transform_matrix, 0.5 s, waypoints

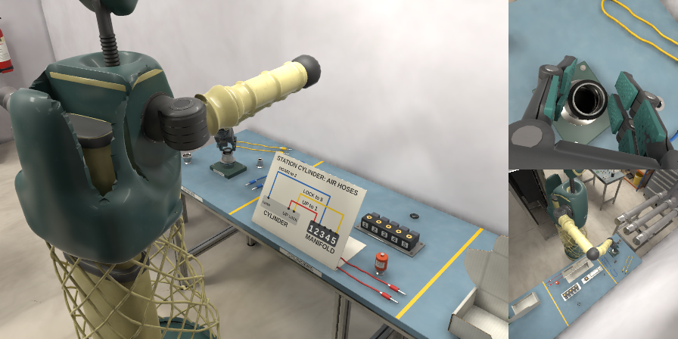R 728 70 134, 59 26 -76, 41 -91 1, 49. Base. Camera -861 -971 1099, 75 43 -50, 48 -88 -3
matrix: 0.692 0.410 0.594 0.728 0.316 -0.912 0.262 0.070 0.649 0.007 -0.761 0.134; gripper: 0.049
base: 0.000 0.000 0.000

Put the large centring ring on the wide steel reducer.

matrix: 0.691 0.410 0.595 0.726 0.317 -0.912 0.261 0.074 0.650 0.008 -0.760 0.124; gripper: 0.043
base: 0.000 0.000 0.001
